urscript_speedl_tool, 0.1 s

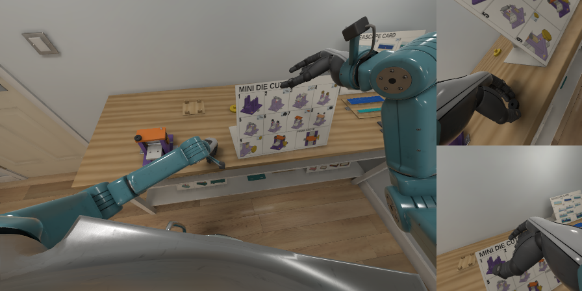R 190 232 387, -66 64 38, 50 0 87, 44, tips 15 6 124, 15 87 125, 6 44 74. L -30 579 349, 0 100 0, -24 0 -97, 28, tips 15 -26 125, 24 -68 125, 6 -70 125. Base. Camera 1454, 0 82 58, 100 0 0

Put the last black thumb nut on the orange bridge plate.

speedl(in_tool([0.000, 0.000, 0.000, 0.00, 0.00, 0.00]), a=5) # right
rq_move(137) # right
set_thumb([0.000, 0.000, 0.000]) # right
set_index([0.000, 0.000, 0.000]) # right
set_middle([0.000, 0.000, 0.000]) # right
speedl(in_tool([0.000, 0.000, 0.000, 0.00, 0.00, 0.00]), a=5) # left
rq_move(202) # left
set_thumb([0.000, -0.015, 0.000]) # left
set_index([0.000, 0.016, 0.000]) # left
set_middle([0.000, 0.013, 0.000]) # left
set_base([0.000, 0.000, 0.00])
